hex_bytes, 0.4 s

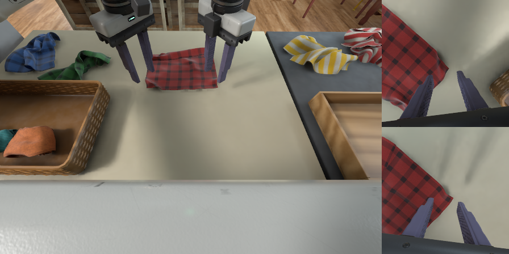R 72 312 372, 0 100 0, 60 0 -80, 50. L -144 312 371, 0 100 0, -61 0 -79, 50. Base. Head 0 60. Camera 1145, 0 87 50, 100 0 0

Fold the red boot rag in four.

9226478118057FFB44A1E6C964781080B7FD4ACA29800800800800800
